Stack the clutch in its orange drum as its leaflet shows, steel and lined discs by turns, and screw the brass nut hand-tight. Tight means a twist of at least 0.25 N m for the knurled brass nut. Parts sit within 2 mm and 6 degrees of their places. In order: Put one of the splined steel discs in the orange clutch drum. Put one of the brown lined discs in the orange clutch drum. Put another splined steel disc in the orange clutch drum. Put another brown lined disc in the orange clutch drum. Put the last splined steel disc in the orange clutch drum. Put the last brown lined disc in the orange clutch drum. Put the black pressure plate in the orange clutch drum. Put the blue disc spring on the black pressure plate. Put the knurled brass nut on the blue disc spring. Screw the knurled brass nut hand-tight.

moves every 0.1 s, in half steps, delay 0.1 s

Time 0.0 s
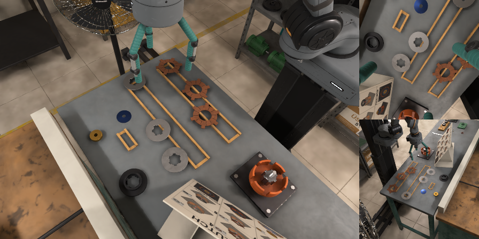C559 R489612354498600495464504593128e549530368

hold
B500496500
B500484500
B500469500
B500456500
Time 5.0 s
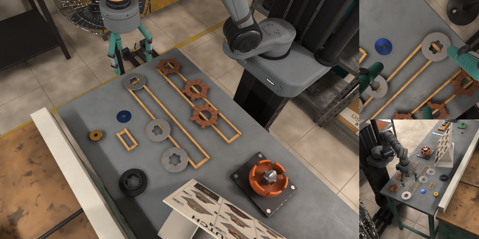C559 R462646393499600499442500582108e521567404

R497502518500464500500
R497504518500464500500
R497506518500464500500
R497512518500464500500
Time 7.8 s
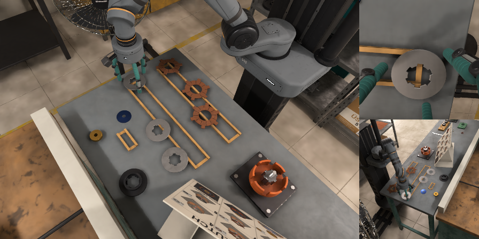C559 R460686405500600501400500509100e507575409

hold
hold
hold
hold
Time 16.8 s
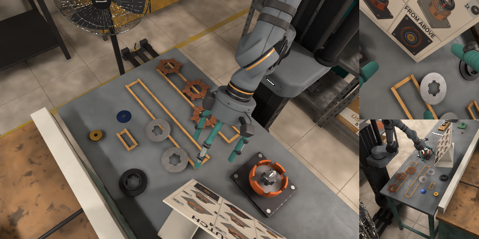C559 R522661317471587460451451428124e567559387

R493510582519482509500
R503512565518488503500e488502545
R508514560518490499500e467502546
R511514564523488493500e457500544
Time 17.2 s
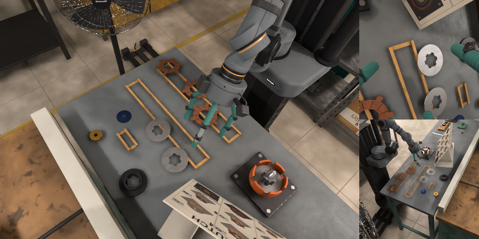C559 R519662335469589467466457416124e567559398

R518518573528486488500e455500536
R522522574529486482500e454498524
R524524570527488478500e452498511
R525530564526488473500e451500501
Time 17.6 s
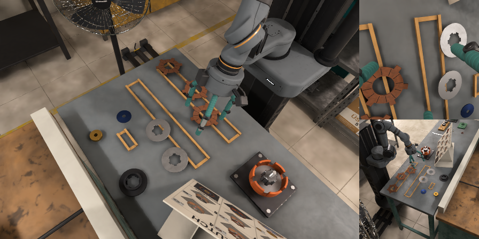C559 R522666351478596482473476407124e558559407

R526536562524488473500e451506489
R521540549519492476500e459506478
R514542530512496484500e468508471
R508532513e478508481
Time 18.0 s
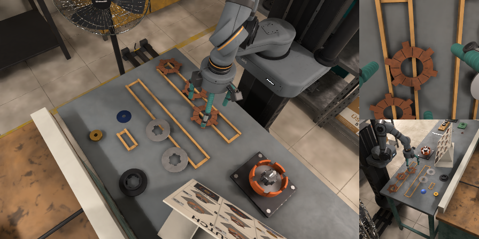C559 R527674364496600498479497402124e548560405

Re493502495
hold
hold
hold
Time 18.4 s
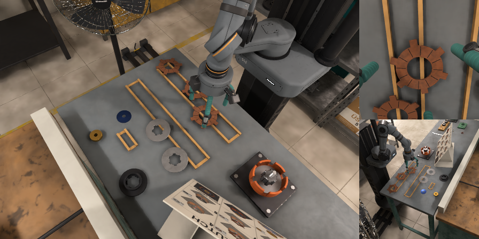C559 R528678366499600500480500402124e546560403

hold
R498524500500502498500
R498546500e474516468
R498544500e475518476
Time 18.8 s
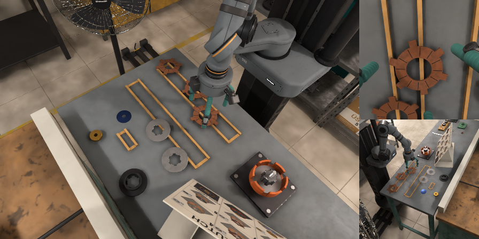C559 R528680366500600500479500402124e545561401

R500528502
R502514502
R500506500
hold
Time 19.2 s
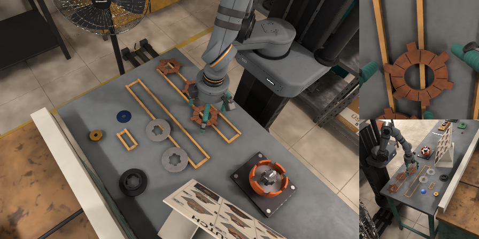C559 R528687366500600501479501402124e541564396

R500500500
hold
R500500498500500500479
hold
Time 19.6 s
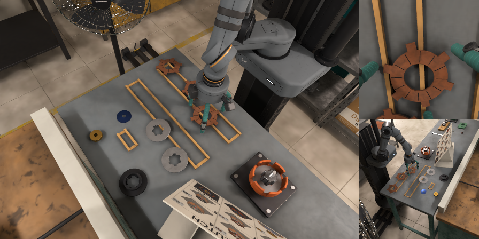C559 R528687366500600500479500402124e541564396

R500500500
hold
hold
hold
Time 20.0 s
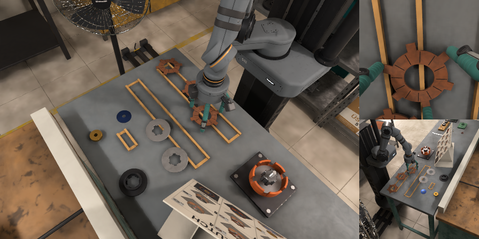C559 R528687366500600500479501402111e541564396

hold
hold
R500498500500500500490
R500492500e502500516
R500482500e503498525
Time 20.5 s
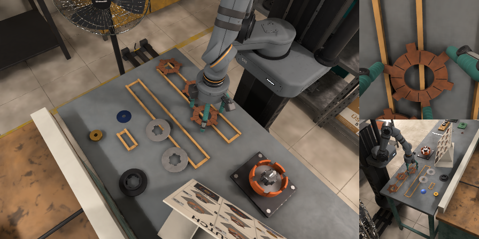C559 R528687366500600501479501402111e541564396

R500472502e506494529
R500474500
R500486498
hold
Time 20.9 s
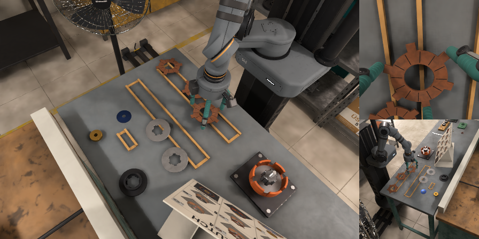C559 R528682366500600500479500402110e542563402

R500500500
hold
R500486500
R502464498
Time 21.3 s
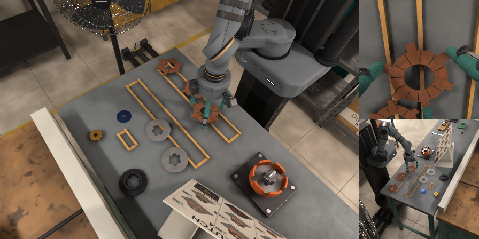C559 R528682366500600501479501402110e542563402

R507440491495498503500
R513422480487494508500
R518422470480490511500
R521440463476486515500
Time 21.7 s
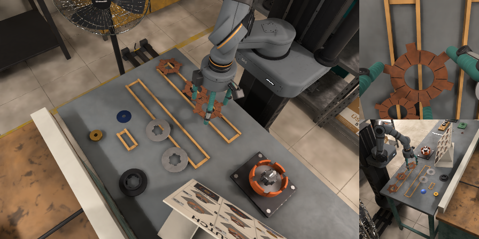C559 R529669363497600495481495402110e547560412

R522460459471484516500
R525472455469484516500e503500549
R531476450472482514500
R536482444474478511500
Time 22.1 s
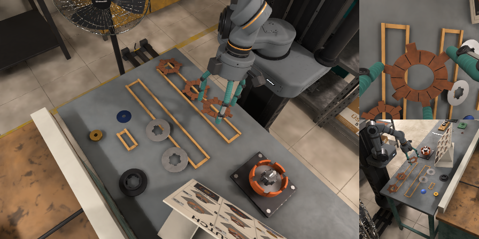C559 R534659354486595474494473404110e551559425

R546490430479472509500
R556496419487468506500
R563498414493466505500
R563500410495464505500e508506428
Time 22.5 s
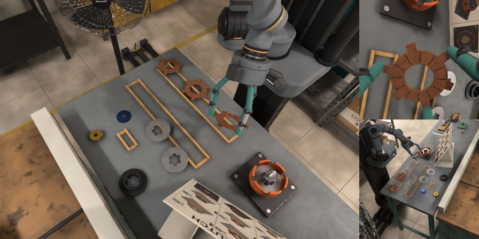C559 R544656339486589457516459410110e551559422

R561500412499464506500e511510425
R560502418505466505500e514514415
R553504427514470504500e516516411
R543506439522476503500
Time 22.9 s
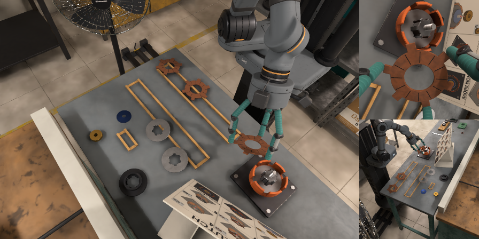C559 R558657320495589455540461417110e554561404

R533506454528480502500
R527508463532484500500
R527508469532488500500
R524510473534488503500
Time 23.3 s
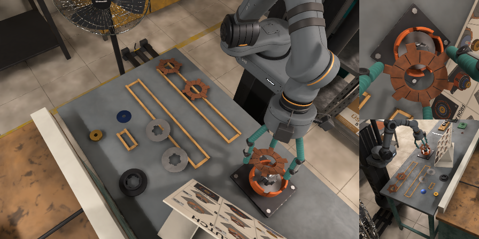C559 R566659309499597476554480418110e558565382

R519512478530490502500
R512514484522494501500
R507510491512498500500
R502504498504500501500
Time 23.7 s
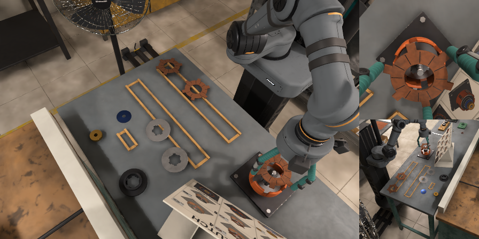C559 R570661304500600498560499420110e563572363

hold
hold
hold
R500526500500500498500
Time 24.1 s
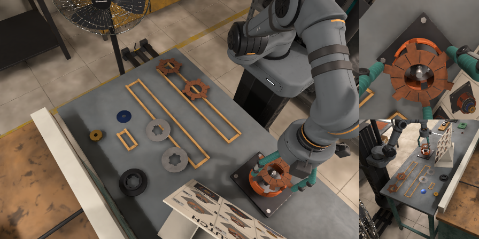C559 R571662304499600500560500420110e564573361

R500550500
R500546500
R500526500
R500514500
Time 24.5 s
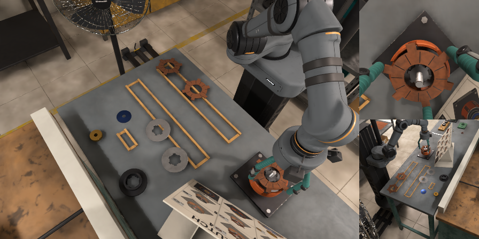C559 R571670304500600500560500420110e563575359

R500514500
R500518500
R500522500
R500524500
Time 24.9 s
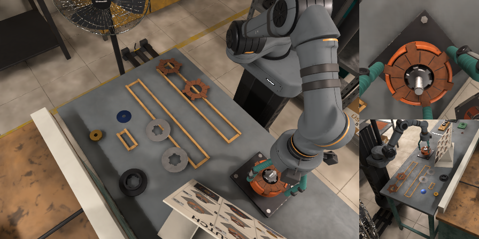C559 R571674304500600500560500420110e563576358

R500524500
R500516500
R500506500500500500514
R500502500500498500510
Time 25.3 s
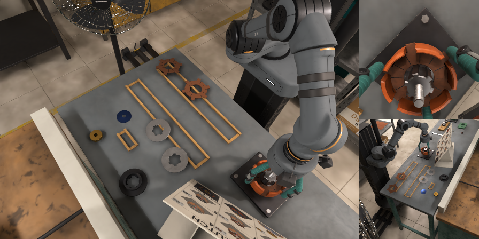C559 R570679304500600500560500420110e563578357

hold
hold
hold
hold
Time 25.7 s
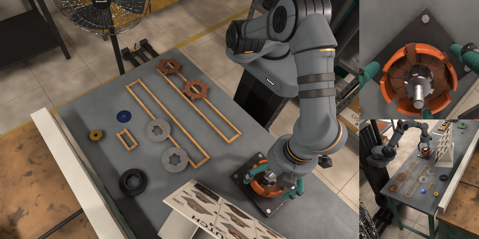C559 R571679304500600500561500421121e563578356

R500476500
R498452502498502500500
R488436502492504499500
R475432505484506500500
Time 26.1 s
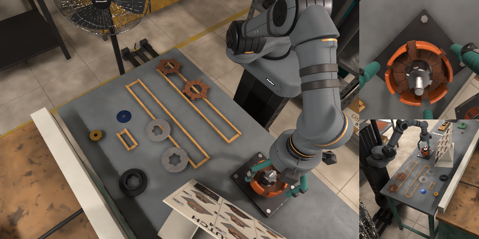C559 R570672304500600499560499420121e563576359

R467450505474508500500
R461472507467510501480
R457484506465512503500
R455486506465514505500
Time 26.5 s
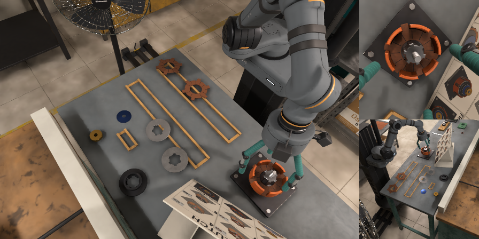C559 R562662305499597478555482418118e558569374

R448488509467516505500
R440492512469516506500
R423494515477522505500
R406498521488528502500
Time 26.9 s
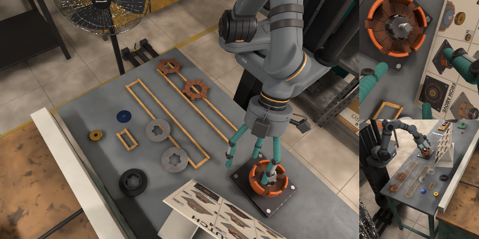C559 R550660307490589455546464419101e554564390

R396502524494530499500
R393506525498532498500
R395510528503532496500
R399514526507530495500
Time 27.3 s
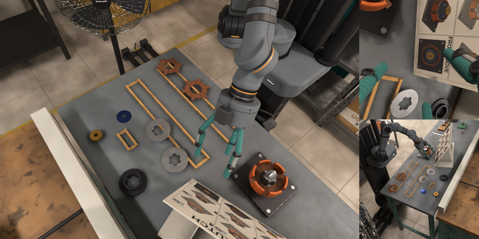C559 R527661313481587455525460412101e548564396

R416516523515524492500
R435518519524518485500
R452520513527514482500
R462520513529512480500
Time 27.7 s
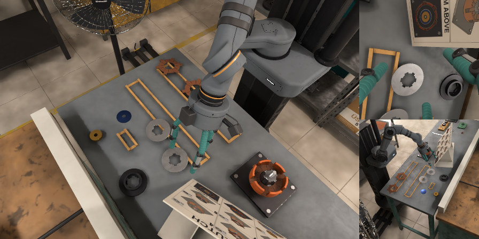C559 R509665318484595474505474404101e539569388

R468520514529510480500
R472522510527508478500
R474528511529508478500
R476532511527508480500
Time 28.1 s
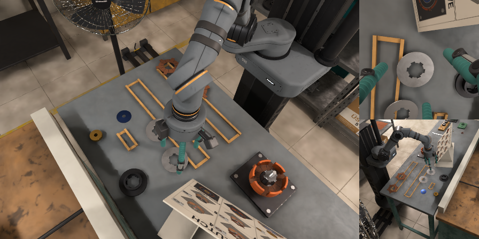C559 R503669320499600493496493400101e531575377

R483538508520504485500
R489538505514502490500
R495522503
hold
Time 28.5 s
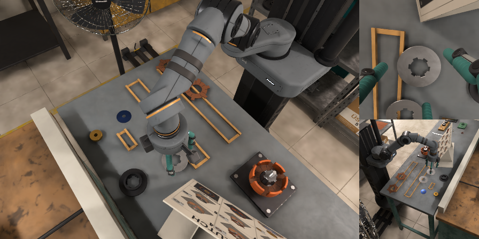C559 R500677322510599507494508401101e523586365

hold
R500500500
hold
hold
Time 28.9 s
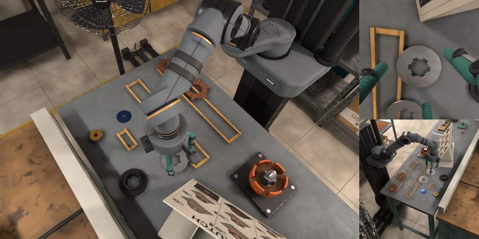C559 R500677322509599507493508401101e523586365

hold
R500500498
hold
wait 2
R501526506502500500500
